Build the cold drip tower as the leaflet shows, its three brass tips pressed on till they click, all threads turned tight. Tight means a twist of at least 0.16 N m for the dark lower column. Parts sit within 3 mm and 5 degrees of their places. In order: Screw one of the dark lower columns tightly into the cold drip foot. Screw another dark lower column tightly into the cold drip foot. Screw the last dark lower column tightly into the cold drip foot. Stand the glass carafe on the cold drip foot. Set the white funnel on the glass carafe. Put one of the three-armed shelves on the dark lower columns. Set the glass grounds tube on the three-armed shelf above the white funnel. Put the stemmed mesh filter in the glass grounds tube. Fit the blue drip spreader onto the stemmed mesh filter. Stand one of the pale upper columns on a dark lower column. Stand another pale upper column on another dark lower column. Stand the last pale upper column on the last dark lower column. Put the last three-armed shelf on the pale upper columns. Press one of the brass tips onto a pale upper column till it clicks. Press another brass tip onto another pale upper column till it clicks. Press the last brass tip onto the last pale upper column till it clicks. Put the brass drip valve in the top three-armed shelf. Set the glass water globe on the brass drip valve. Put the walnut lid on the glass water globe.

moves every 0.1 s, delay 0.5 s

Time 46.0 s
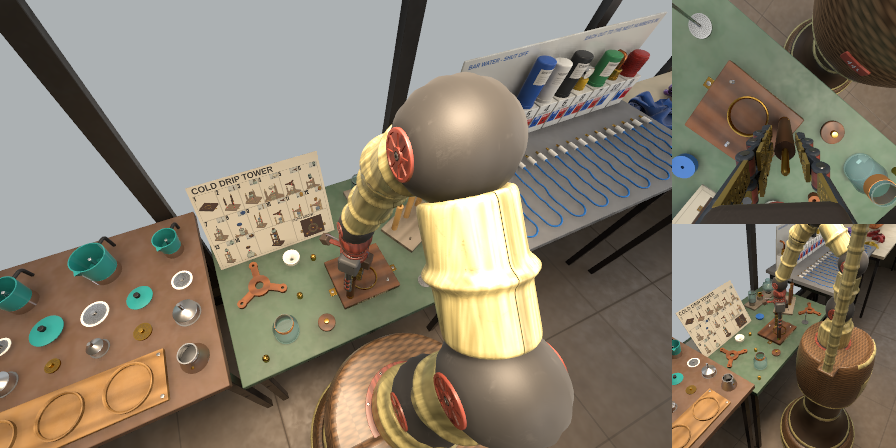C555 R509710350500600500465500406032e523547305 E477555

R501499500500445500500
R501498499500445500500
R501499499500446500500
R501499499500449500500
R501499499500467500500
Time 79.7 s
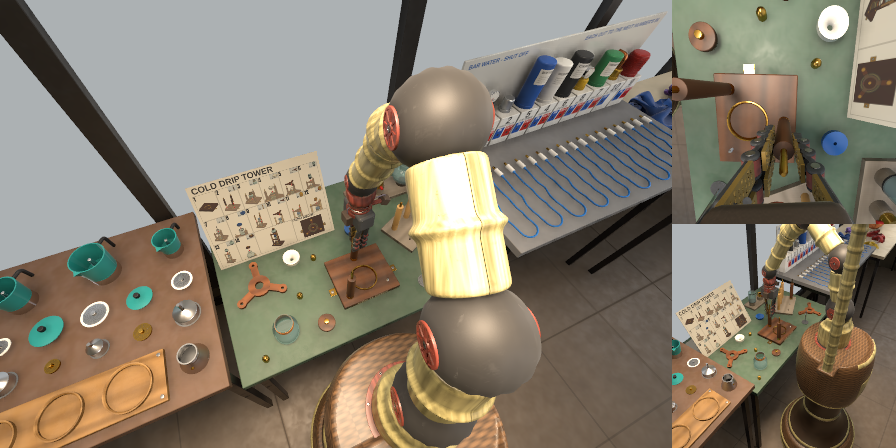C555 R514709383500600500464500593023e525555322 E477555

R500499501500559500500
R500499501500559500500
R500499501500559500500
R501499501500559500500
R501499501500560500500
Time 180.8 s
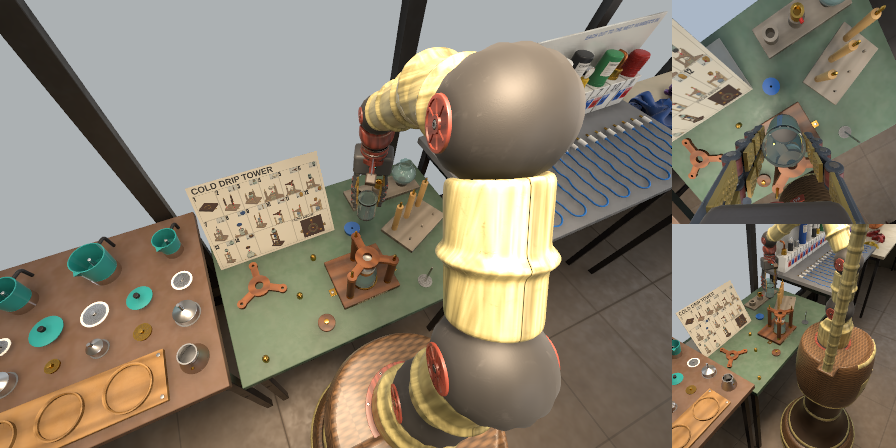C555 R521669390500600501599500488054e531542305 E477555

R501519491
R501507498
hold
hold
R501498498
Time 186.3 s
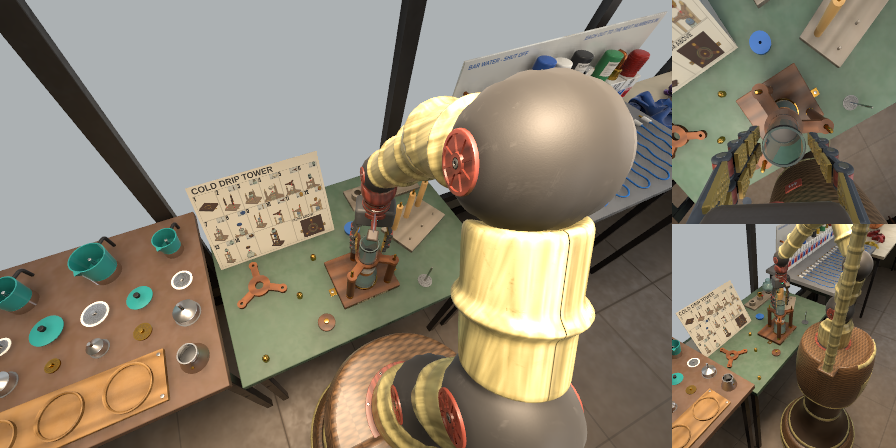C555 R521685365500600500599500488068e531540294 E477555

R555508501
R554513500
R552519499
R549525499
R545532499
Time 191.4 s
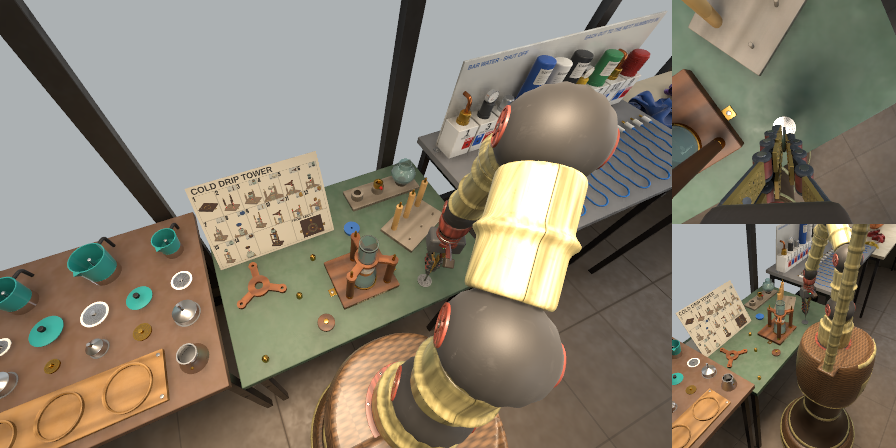C555 R572719365500600500599500488005e555558319 E477555

R484444500
R479445500
R475447500
R470449499
R467452499
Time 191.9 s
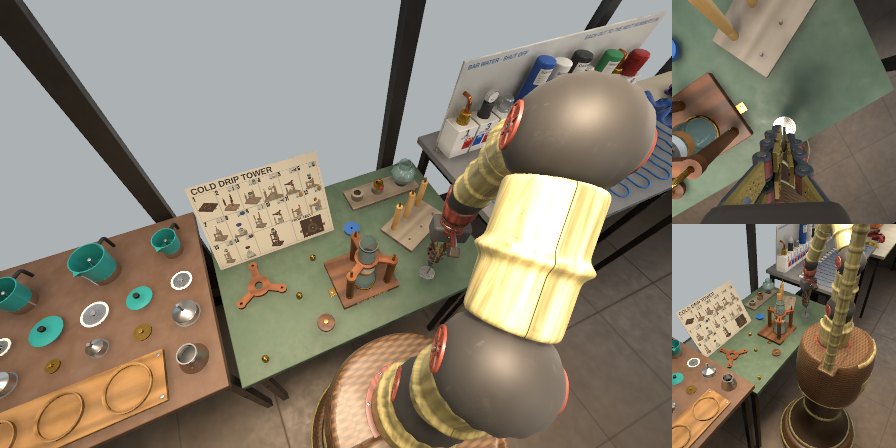C555 R570701365500600501599500488005e550549309 E477555

R463455499
R459458500
R455462500
R452467500
R449474500
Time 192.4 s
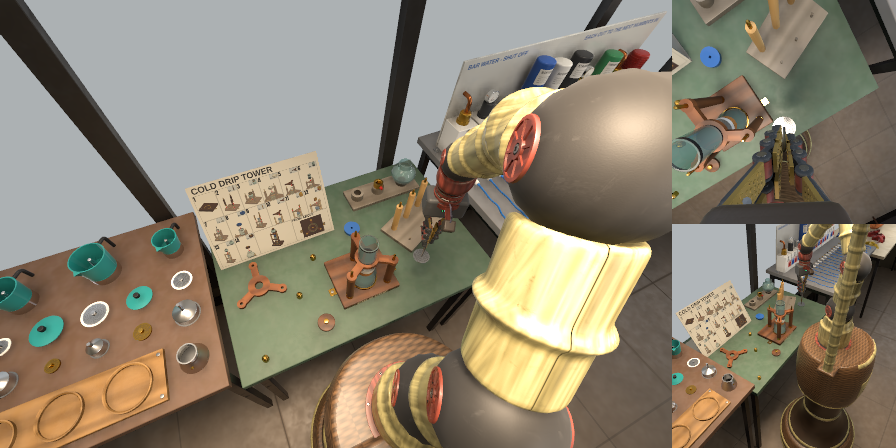C555 R559675366501600501599499488005e541538290 E477555

R448483500
R457498500
R470511500
R485512499
hold
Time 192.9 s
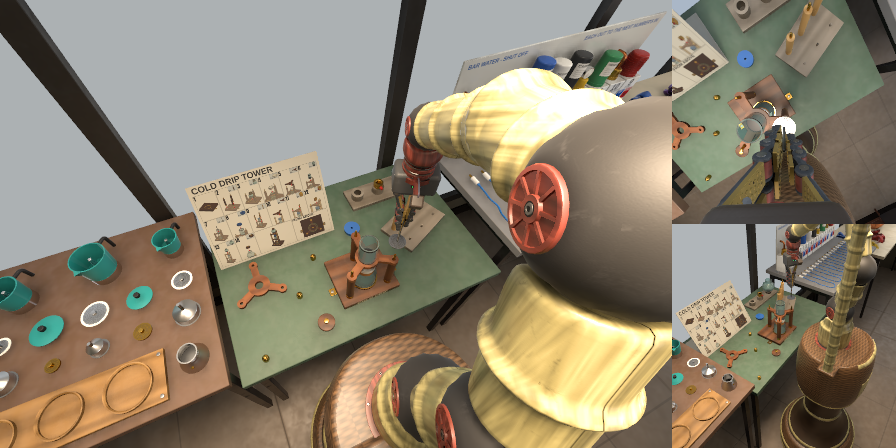C555 R537656366501600500599499488005e536534277 E477555

R501499499
hold
hold
R500499500
hold
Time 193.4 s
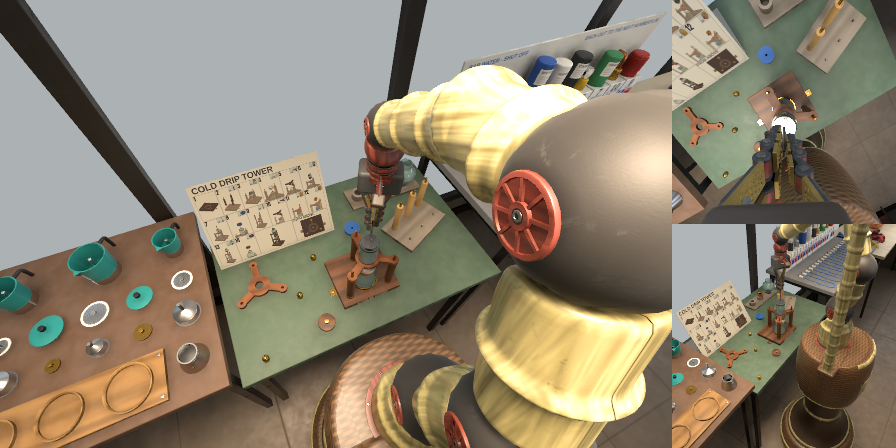C555 R521657366500600500599500488005e534534278 E477555

R501499500
R501499500
R501499500
hold
hold
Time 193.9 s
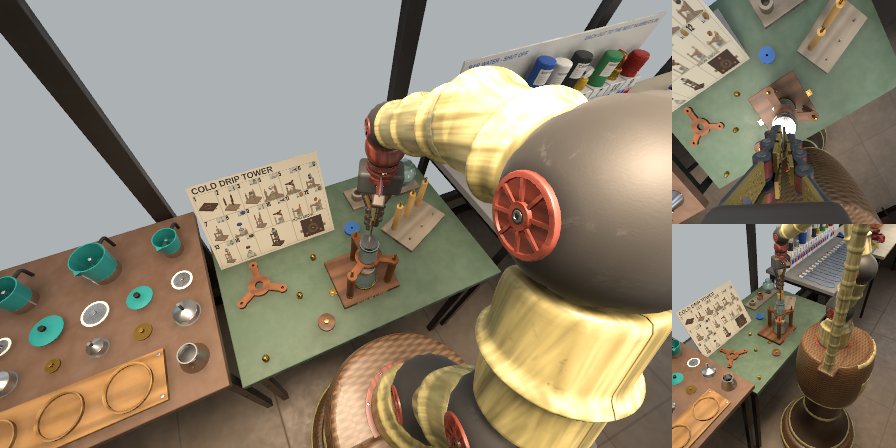C555 R521657366500600500599500488005e534534278 E477555

R501500499
R501502499
R501504499
R501504499
R501504498
R501504498
R501505499
R500505499
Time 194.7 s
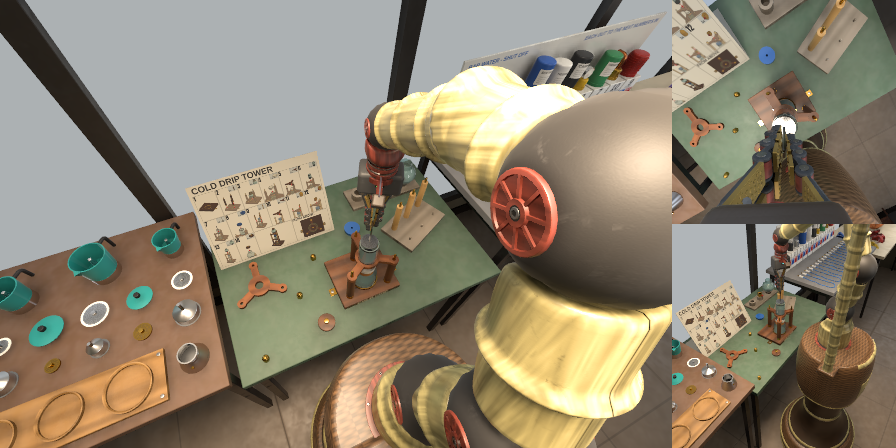C555 R521658367500600500599500488005e534534279 E477555

R500505499
R501504499
R501504499
R501504499
R501505499
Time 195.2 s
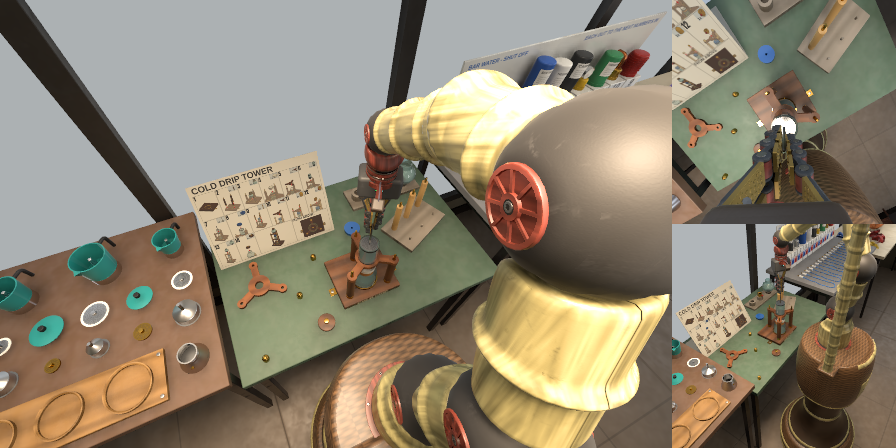C555 R521661367500600500599500488005e533535280 E477555

R501505499
R501505499
R501504499
R500504499
R500504499
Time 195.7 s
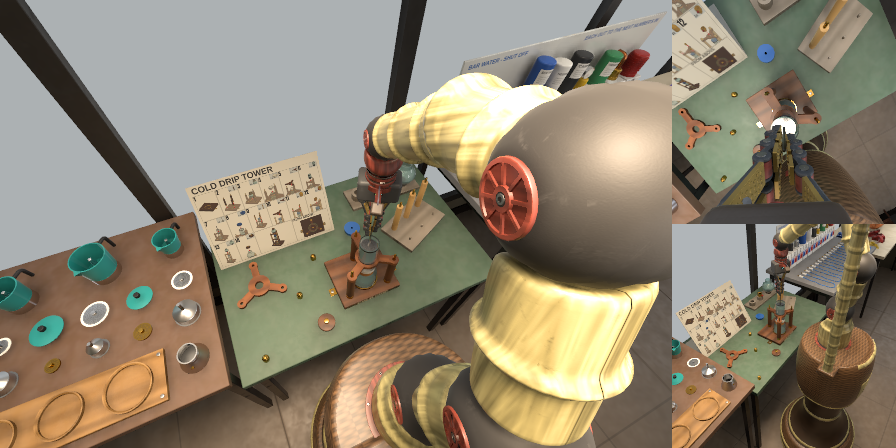C555 R521664367500600500599500488005e533535282 E477555

R501504499
R501504499
R501504499
R501504499
R501504499
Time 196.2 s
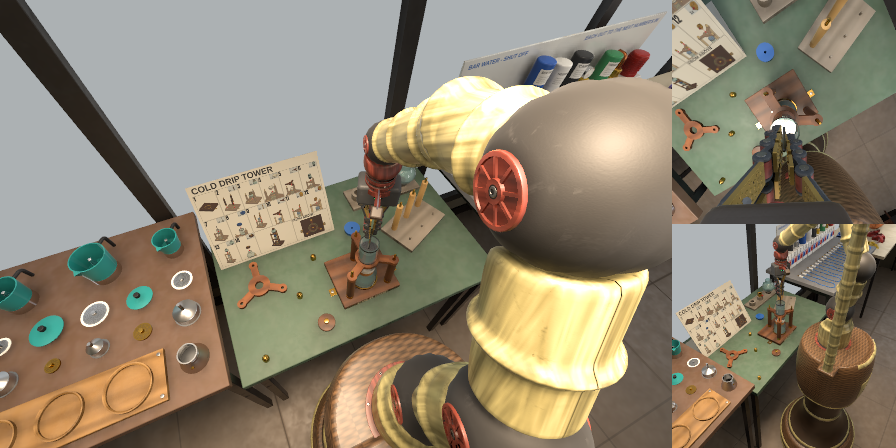C555 R521667367500600500599500488005e533536283 E477555

R501505499
R500505499
R500505499
R501504499
R501504499
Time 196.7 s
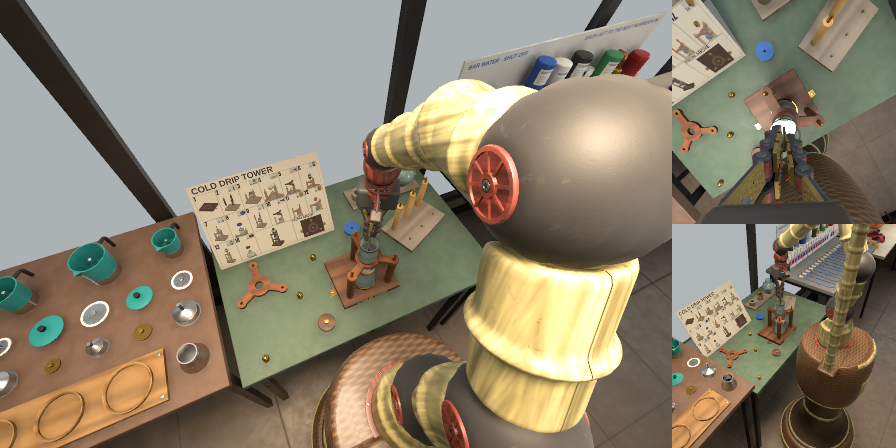C555 R521670367500600500599500488005e533536285 E477555

R501504499
R501505499
R501504500
R500504499
R500504499
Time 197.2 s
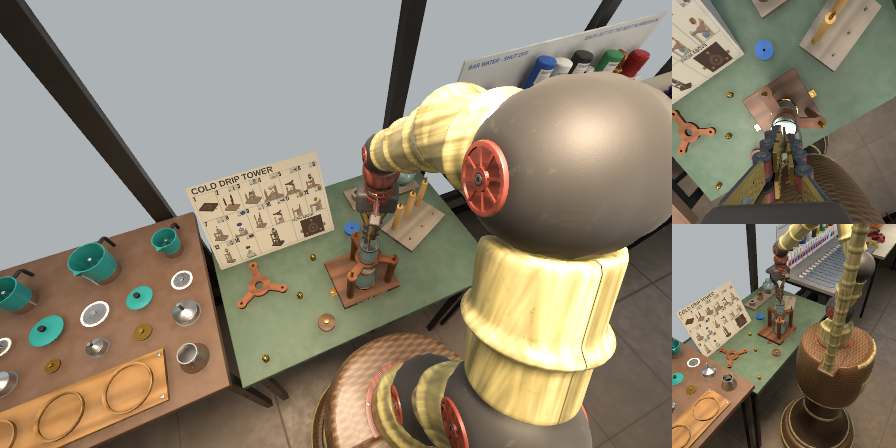C555 R521673366500600500599500488005e532537287 E477555

R501505499
R501503499
R501498499
hold
hold
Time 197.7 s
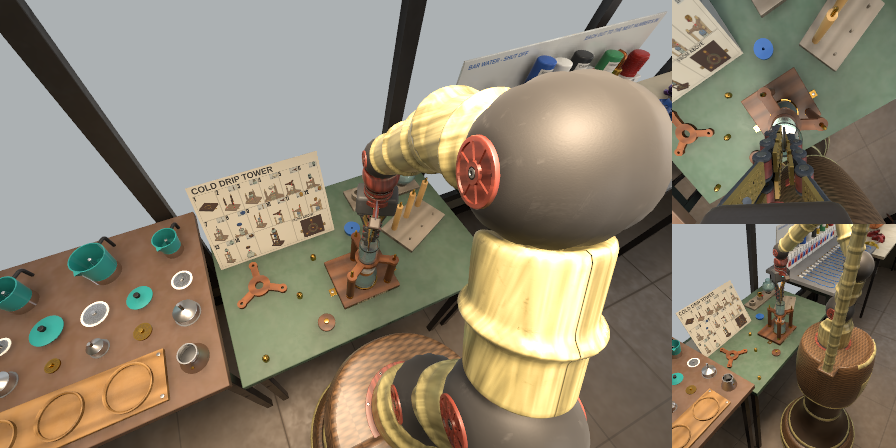C555 R521676367500600500599500488005e532538289 E477555

hold
hold
hold
R501499500500500500510
hold
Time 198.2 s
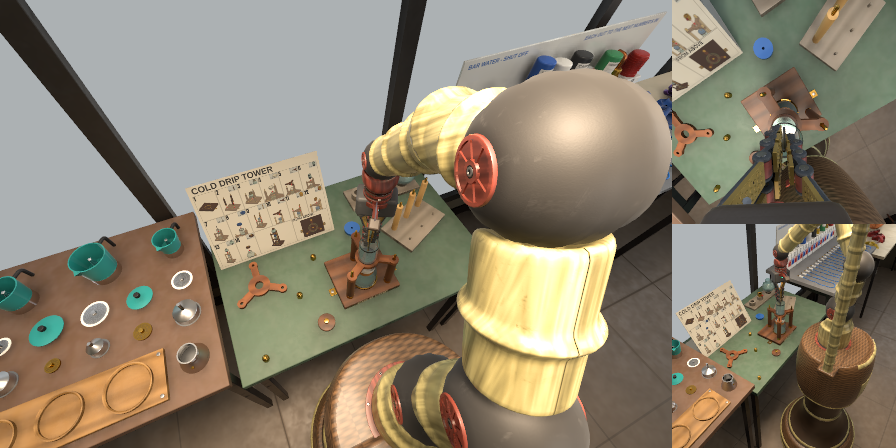C555 R521677367500600500599500488005e532538289 E477555

hold
hold
hold
hold
hold
hold
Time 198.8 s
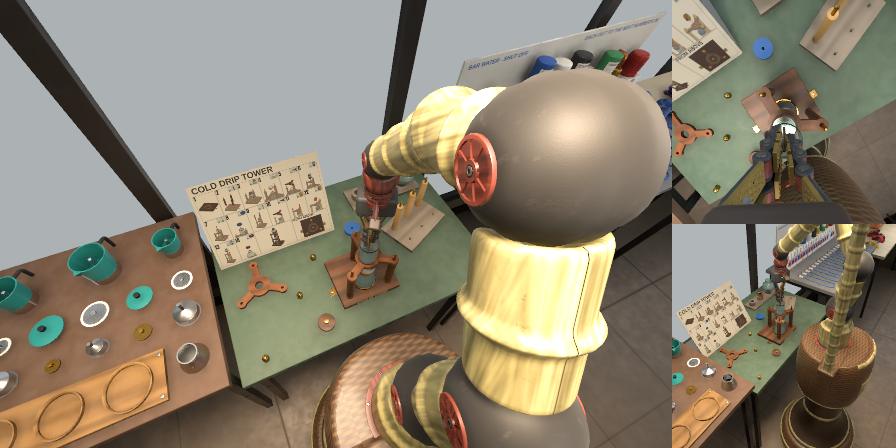C555 R521677367500600500599500488005e532538290 E477555

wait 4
R501498498
hold
hold
hold
R501487500500500500540
R500477502500501500540
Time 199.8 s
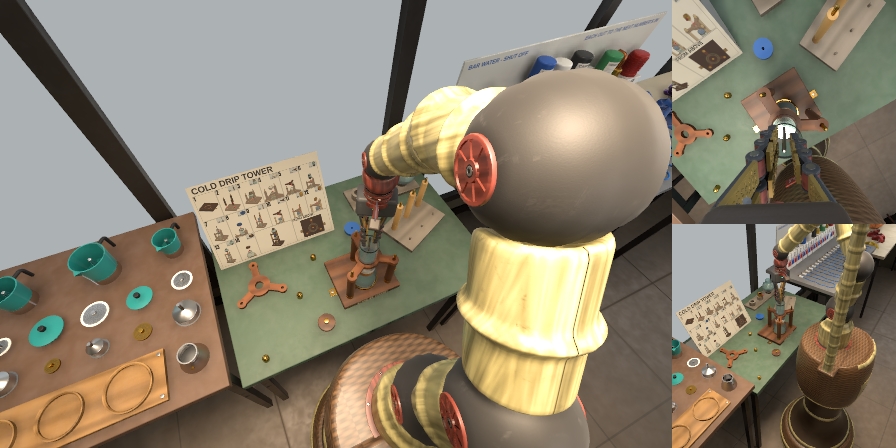C555 R521677367500600500599500488016e532538290 E477555

R499477512500505500540
R497489522500511500540
R495508533500516500540
R494523538500518500540
R494533538500518500536
R494536538501518500500
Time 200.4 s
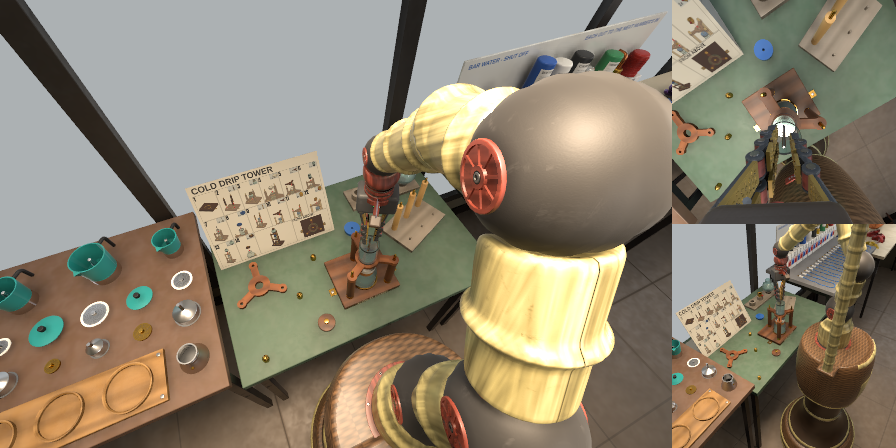C555 R521673367500600500599500488017e533537286 E477555

R494538535501517500500
R495539534501517500500
R495541533501516500500
R495542533502516500500
R495544531502515500500
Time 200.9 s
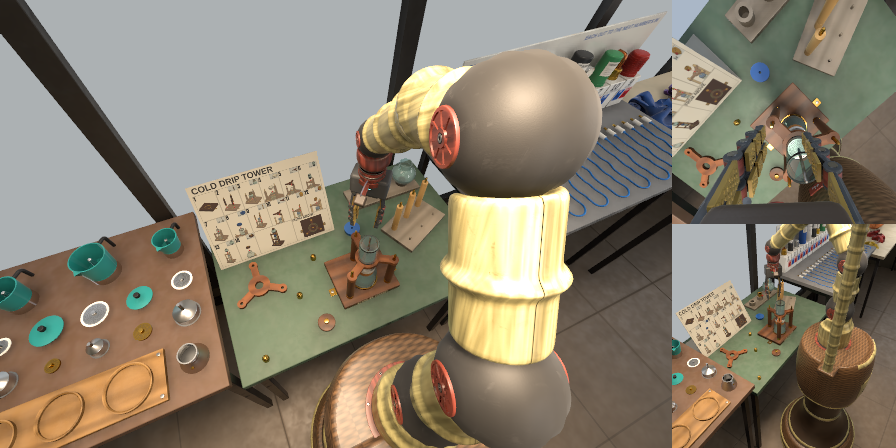C555 R518678383500600499593500463056e530542303 E477555

R495544529502514500500
R496546526501513500500
R497546523501511500500
R498542516501508501500
R499534509502505501500
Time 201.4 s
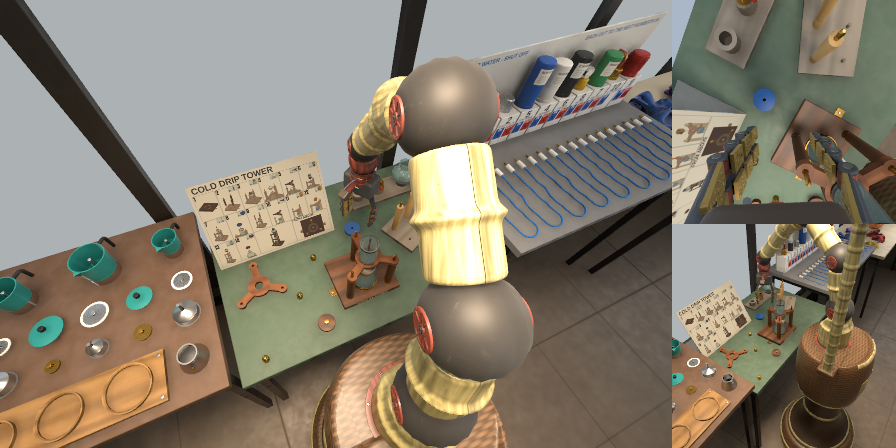C555 R516699400500600499578499438074e526556327 E477555

R500519503
hold
R500498499501500500500
hold
R500499499
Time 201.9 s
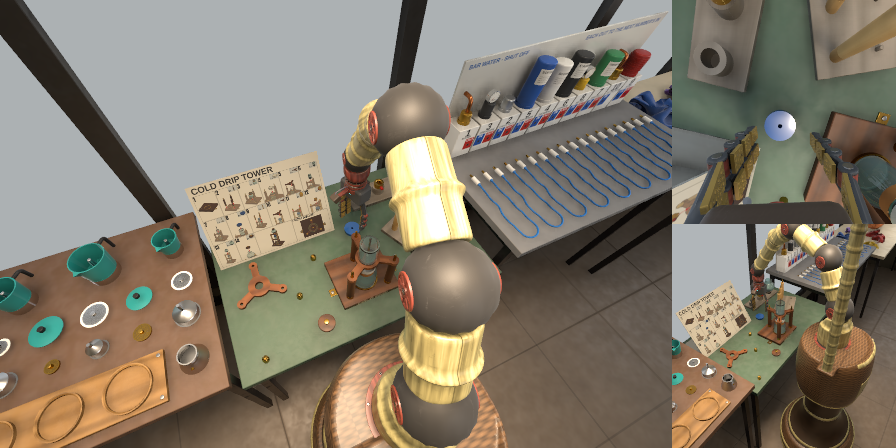C555 R514722413500600499564499423074e524574345 E477555

R500504499
R500512499
R500519498
R500520499
R501515499
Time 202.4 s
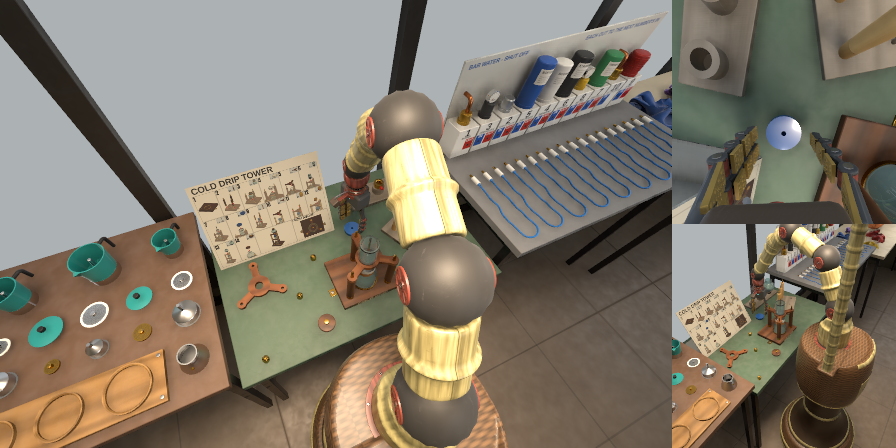C555 R514727414500600500562500422074e523577347 E477555

hold
hold
hold
hold
R500499499500500500478
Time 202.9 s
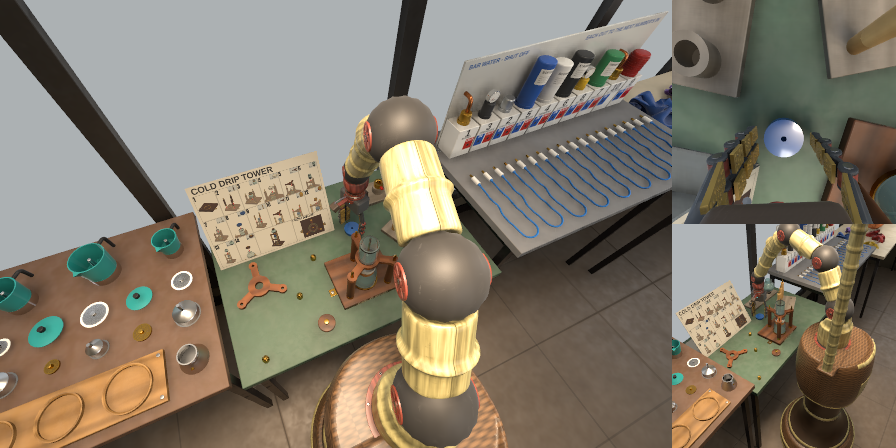C555 R513734414500600500562500422074e523582350 E477555

hold
hold
hold
hold
R500498499
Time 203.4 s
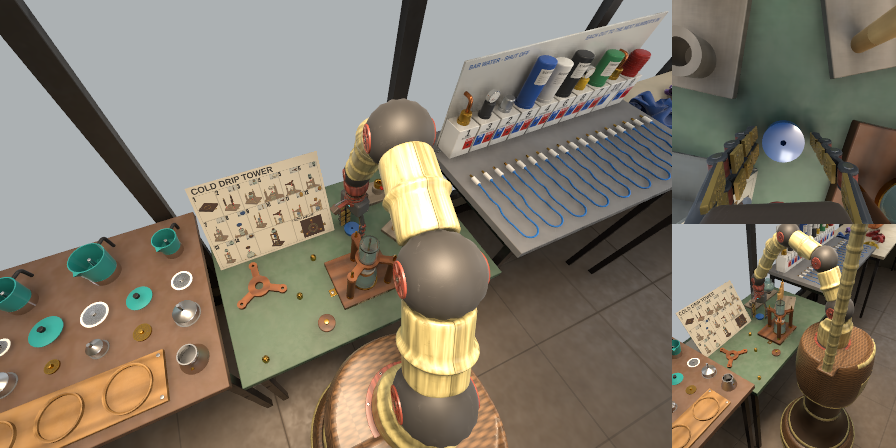C555 R514736414500600500562500422074e523583351 E477555

hold
hold
R500498499500500500494
hold
hold
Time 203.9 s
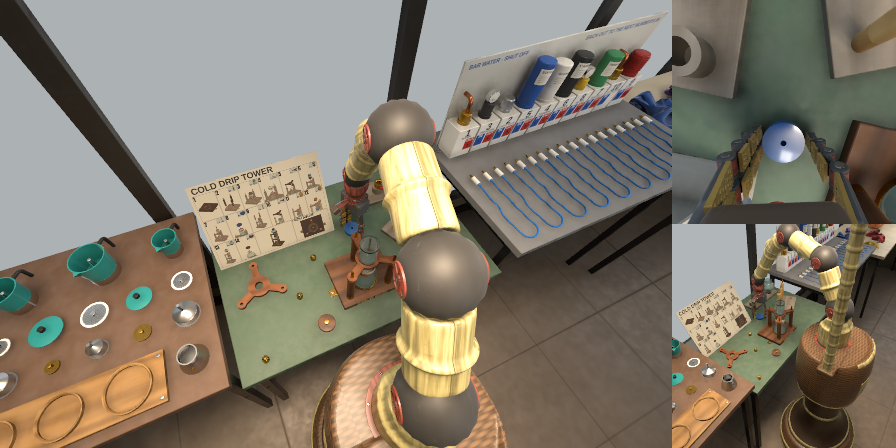C555 R514736414500600500562500422057e523583351 E477555

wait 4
R500485498
R500471497
R501455493501499500500
R502448486
R503444482500499500500
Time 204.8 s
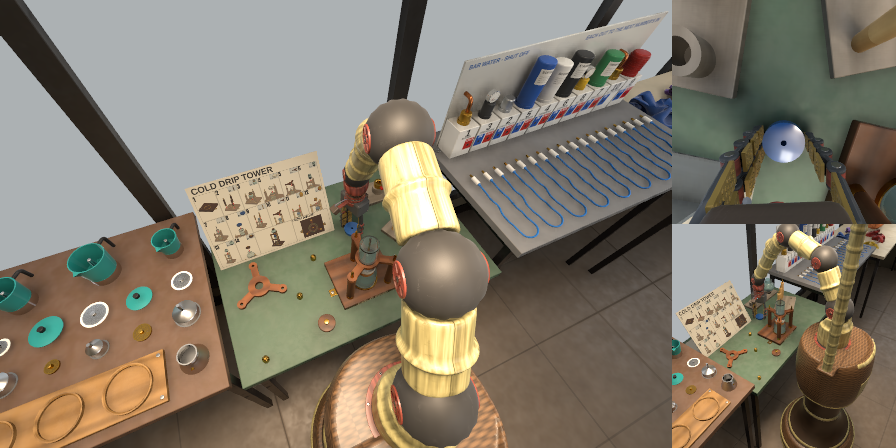C555 R514736414500600500562500422056e523583351 E477555

R504444478499499500500
R504447474498498500500
R504448472499498500500
R505449469499498500500
R506449467499497500500
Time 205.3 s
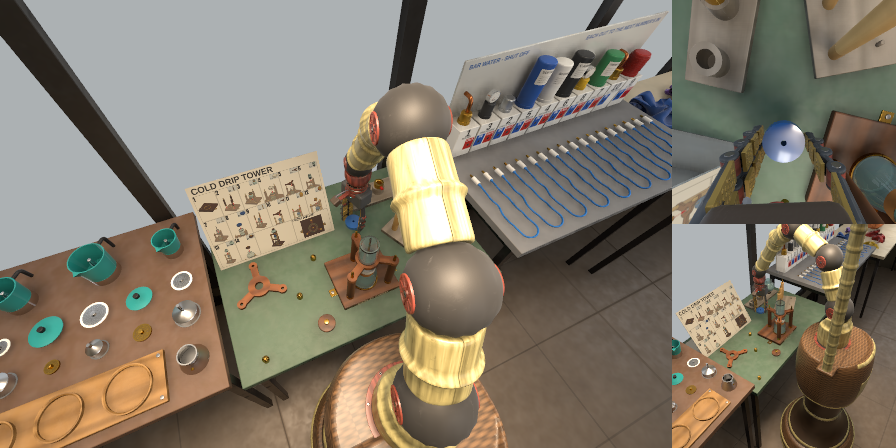C555 R514718410500600502563501422056e524572343 E477555

R506451465
R506453463499497499500
R506455461499497499500
R507457459499497500500
R508461456498497500500
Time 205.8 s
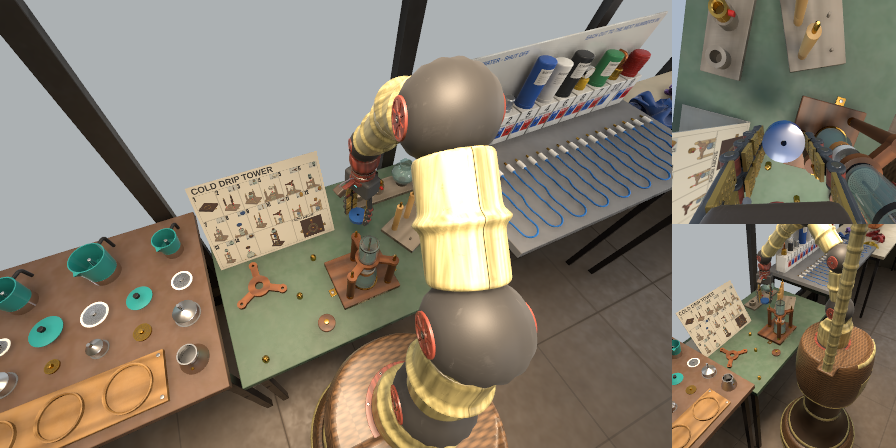C555 R516692397499600501565501424056e527553323 E477555

R508468455498497500500
R507487462499497500500
R505505472499498500500
R503511485
R501504495
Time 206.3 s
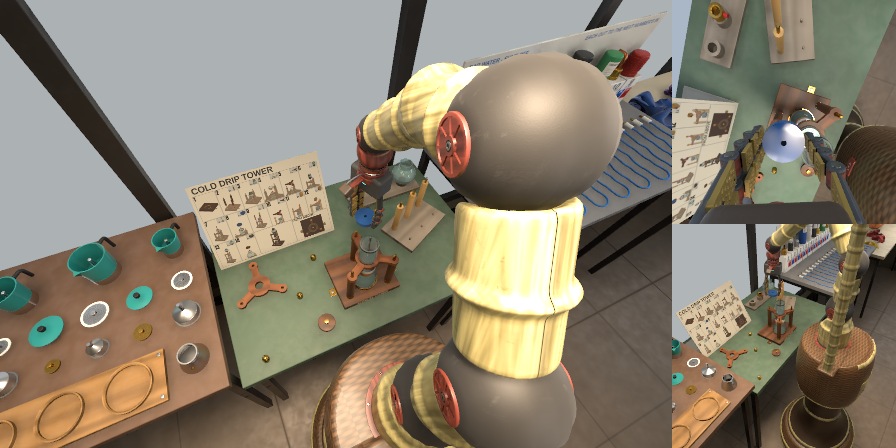C555 R519670379500600502569501428056e531539297 E477555

hold
hold
hold
hold
R501500500
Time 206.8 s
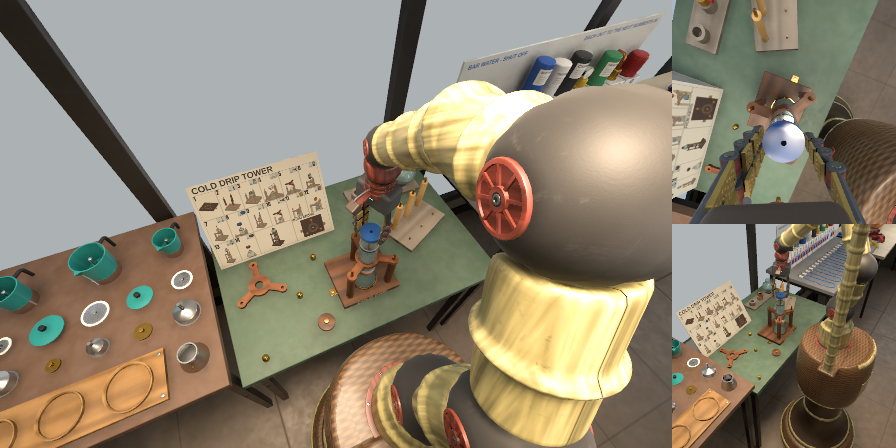C555 R521668365500600500572500430056e533536282 E477555

R501502500
R501504500
R500504499
R500505499
R501504499
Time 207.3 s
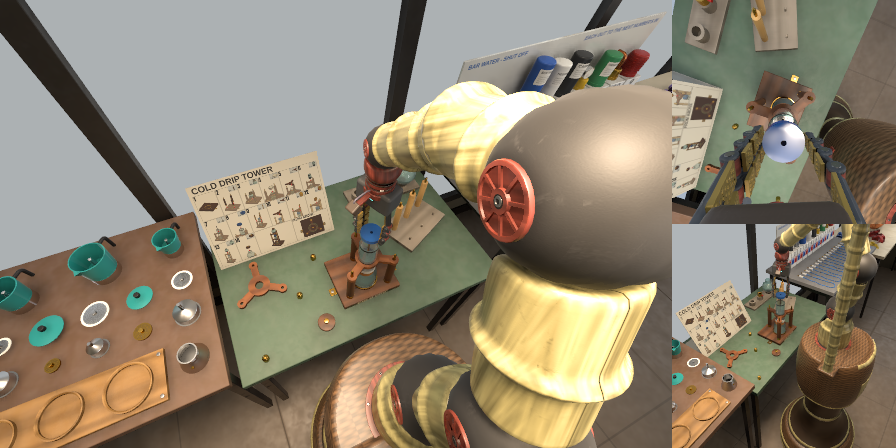C555 R521667365500600500572500430056e533536282 E477555

R501504499
R501504499
R501505499
R501504499
R501504499
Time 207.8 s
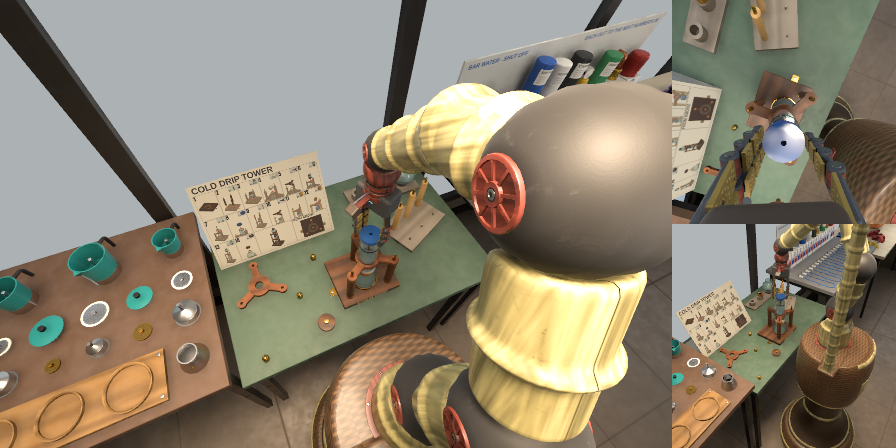C555 R521670365500600500572500430056e533536283 E477555

R500504499
R500504499
R501504499
R501504499
R501505499
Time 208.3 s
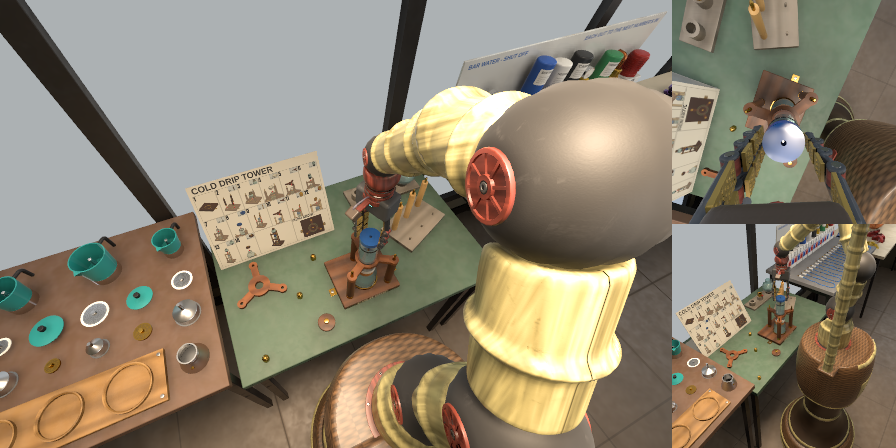C555 R521673365500600500572500430056e533537285 E477555

R501504499
R501504499
R501504499
R501505499
R500503499
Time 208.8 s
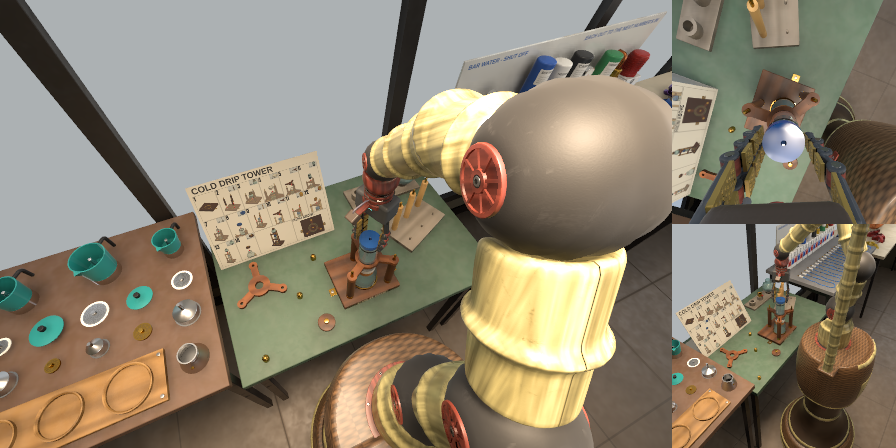C555 R521676365500600500572500430056e532538287 E477555

R501498499
hold
hold
R500499499
hold
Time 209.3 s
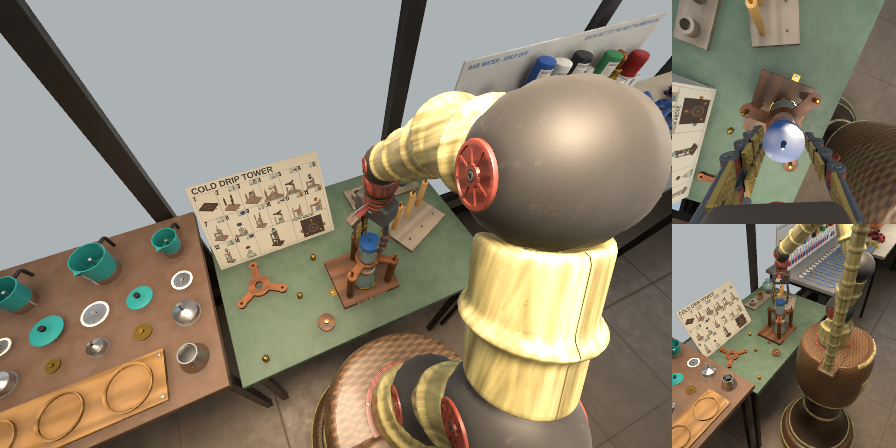C555 R521679365500600500572500430056e532538289 E477555

hold
R501499499500500500514
R501499500
hold
hold
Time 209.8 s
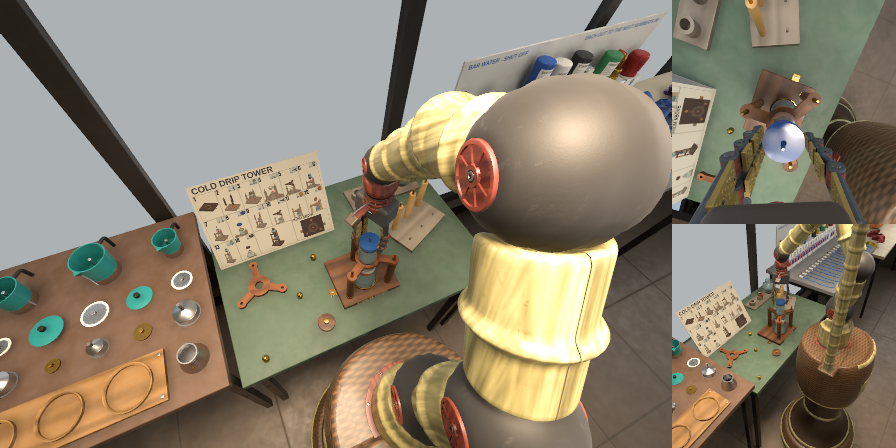C555 R521679365500600500572500430056e532538289 E477555

hold
hold
hold
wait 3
R501486500500500500470
R503476504
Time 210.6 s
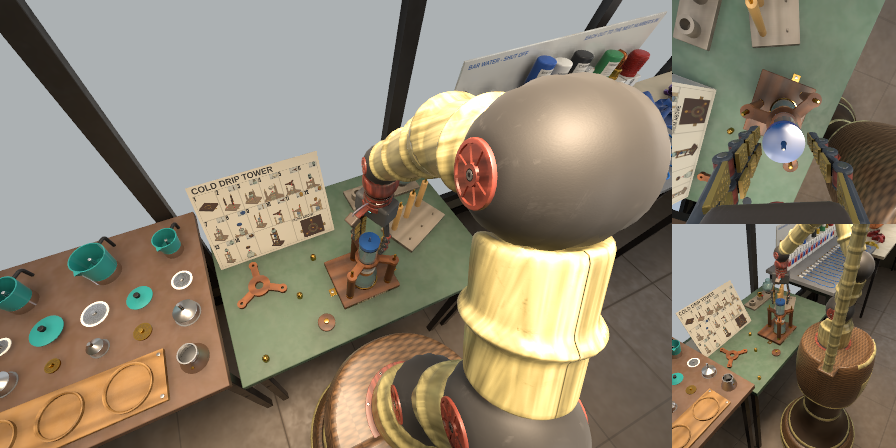C555 R521679365500600500572500430070e532538289 E477555

R512476518500498500500
R522488533500497500500
R529499545500497500500
R530506548500497500500
R530510546500496500500
R530512545501496500500
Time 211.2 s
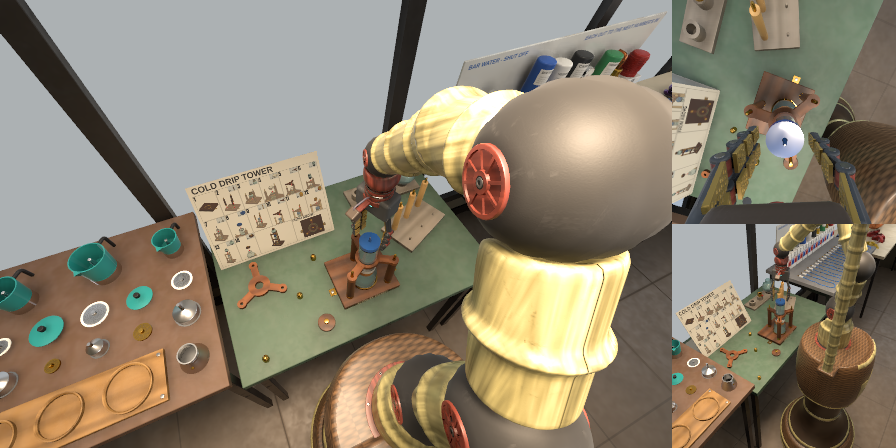C555 R522673366500600500572500430068e533537287 E477555

R530514544501496499500
R529516544501497499500
R527519543501497499500
R525522540501497499500
R521524531501497499500
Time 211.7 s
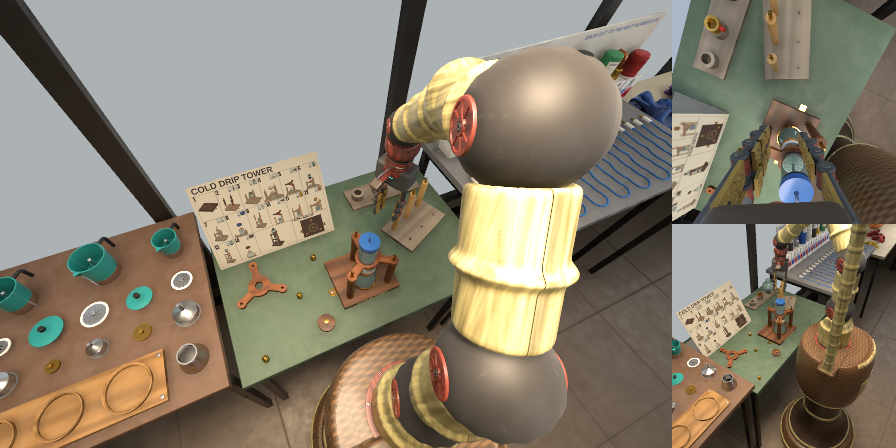C555 R536674388499600499576500435040e535541303 E477555

R514523521
R507515510502499500500
hold
hold
hold
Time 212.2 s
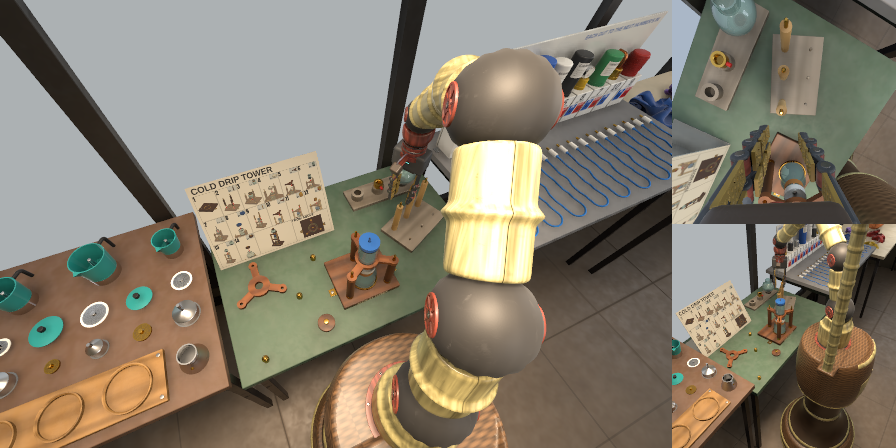C555 R550684410500600499580500439040e541552324 E477555

hold
hold
hold
R498498499
hold
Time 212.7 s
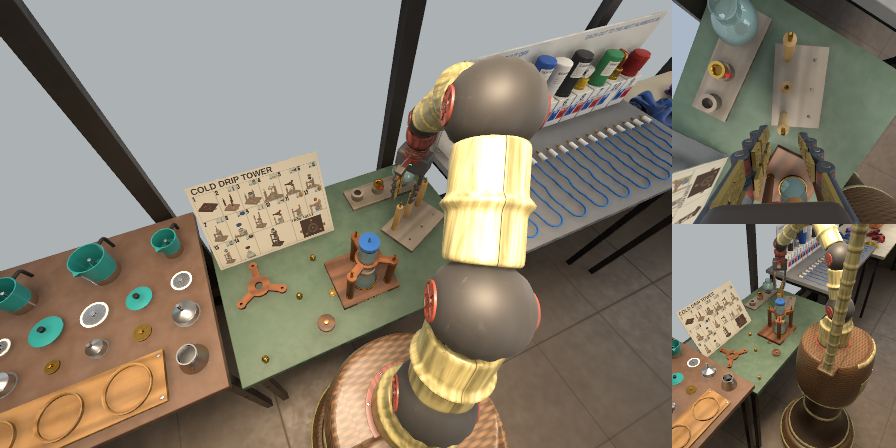C555 R553690414500600500580501440040e543557331 E477555

hold
hold
R499511499
R499524499
R499537498
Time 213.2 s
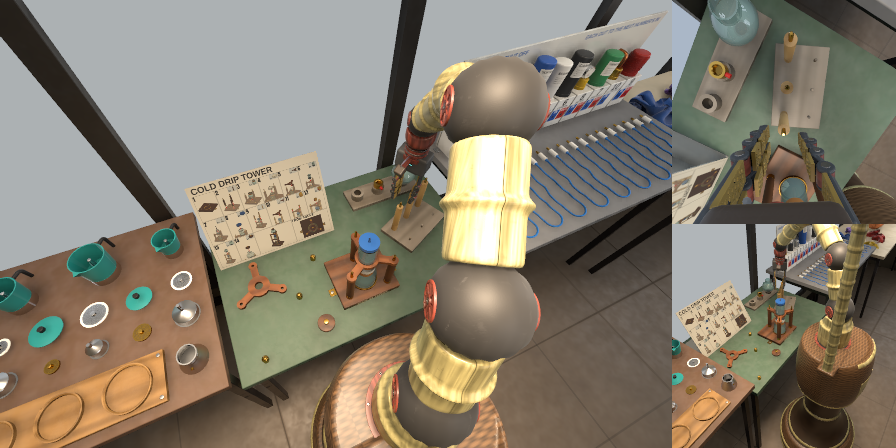C555 R552690414500600500580500441040e543557331 E477555

R500538499
R499535498
R499527498
R499514498
R500504498
hold
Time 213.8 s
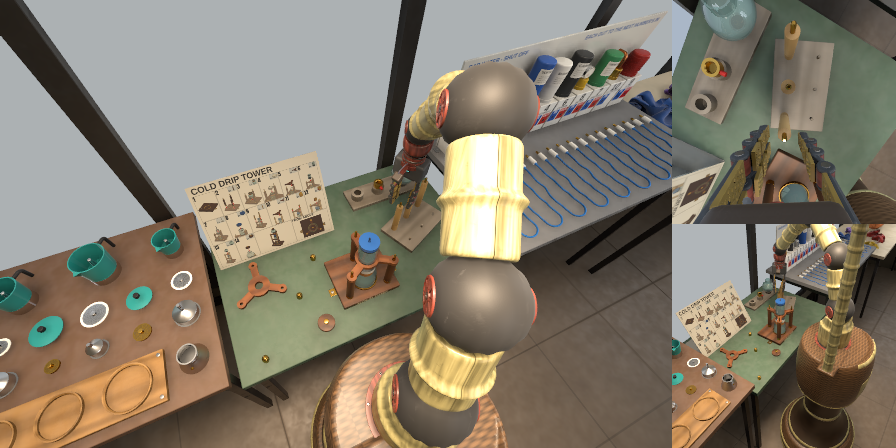C555 R552699414500600500580500440040e543561335 E477555

hold
hold
R499498499500500499473
hold
R499498499500500500500
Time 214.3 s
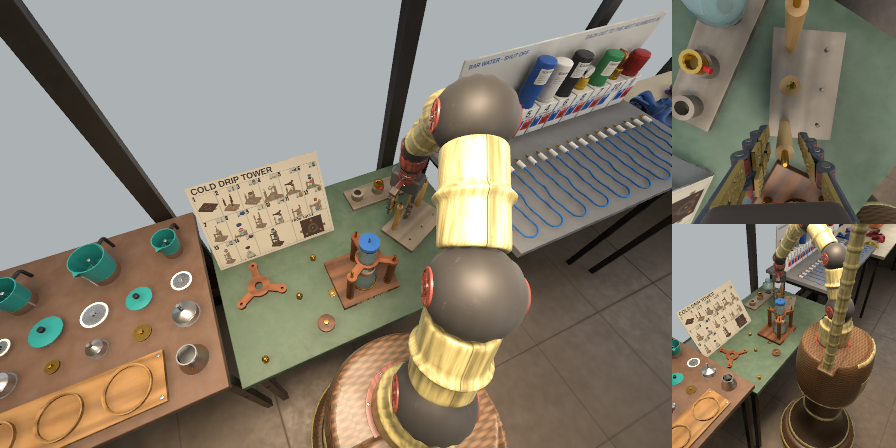C555 R552711414500600500580500440040e544567340 E477555

hold
hold
hold
hold
hold
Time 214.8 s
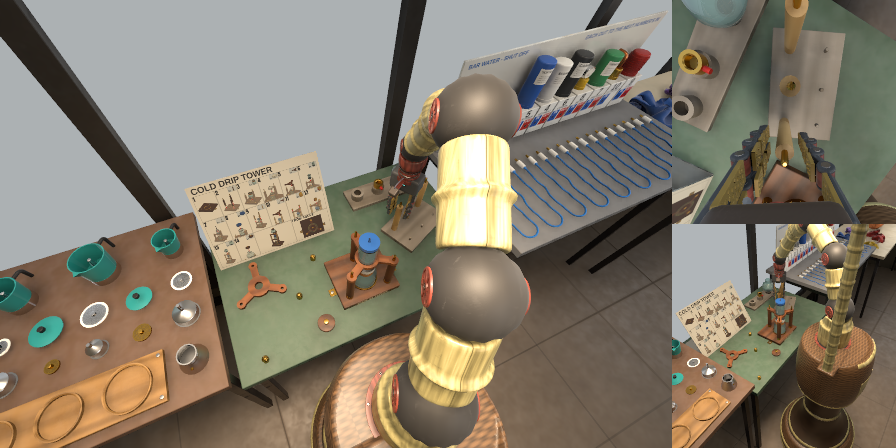C555 R552711414500600500580500441040e543567340 E477555

hold
R500498498500500500490
hold
hold
hold
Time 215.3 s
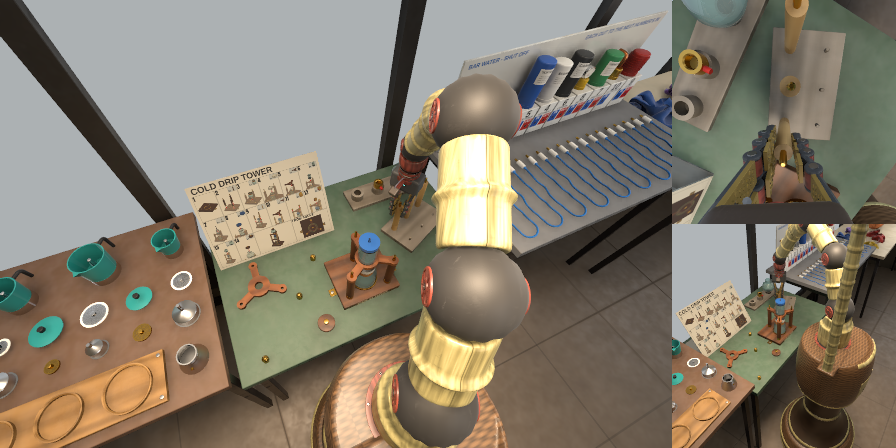C555 R552711414500600500580500441020e544567340 E477555

hold
hold
hold
hold
hold
hold
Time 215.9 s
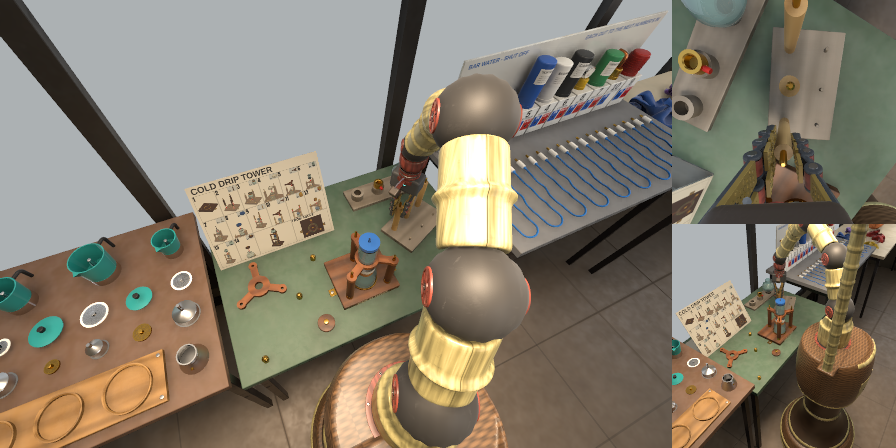C555 R552711414500600500580500440020e544567340 E477555

hold
R499489498
R499478498
R497462496
R495452491
R491444487
R488444481500499500500
R485446476
R483449473499498500500
R481451470499498500500
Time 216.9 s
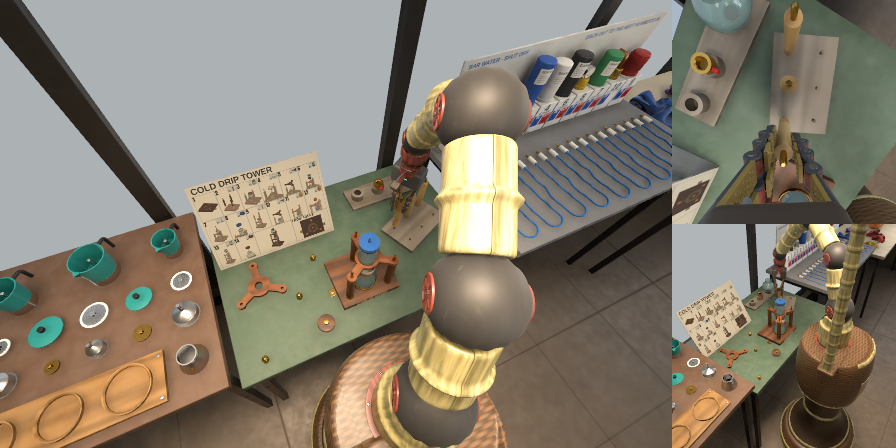C555 R551701413500600500580500441020e543563336 E477555

R479454467499498500500
R478456465499498501500
R476457463499498501500
R475460461499498501500
R474463459499498500500
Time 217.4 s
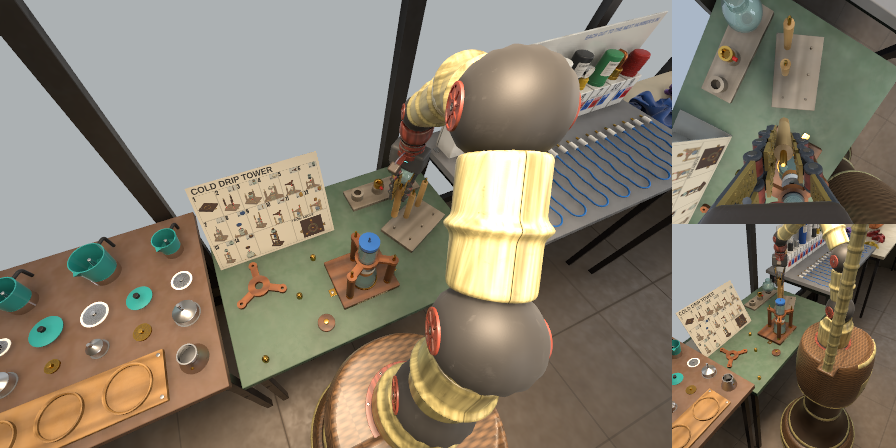C555 R545675403500600501582500442020e539548317 E477555

R473467458499497500500
R472470456
R471477454499497501500
R470484452
R470498452499497501500
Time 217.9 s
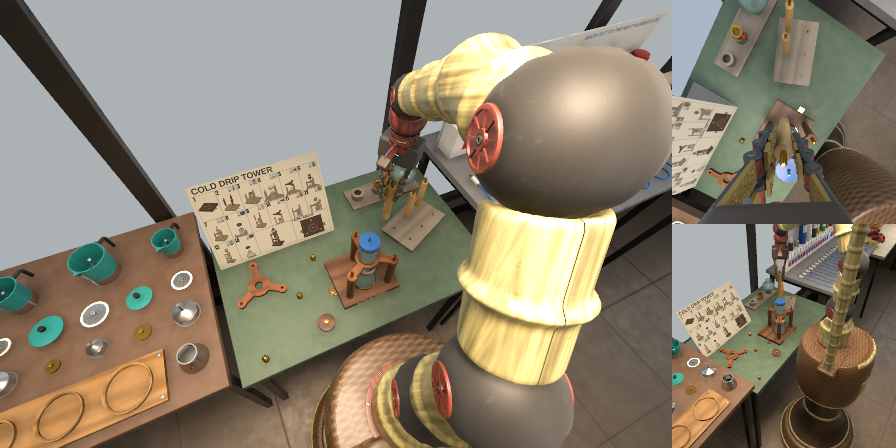C555 R533654385500600501583501445020e535537294 E477555

R472513455499497501500
R478531464
R485543474499499501500
R492546485
R497539492
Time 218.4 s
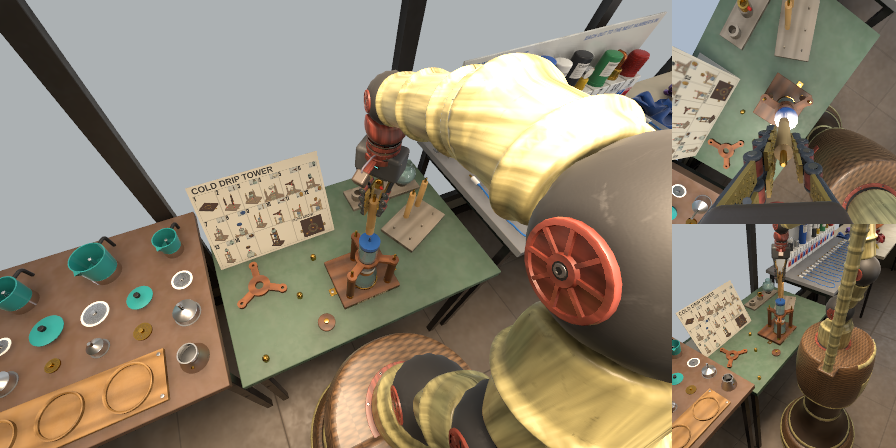C555 R518643363500600502586501449020e535533270 E477555

R500522496
R501507498
hold
hold
hold
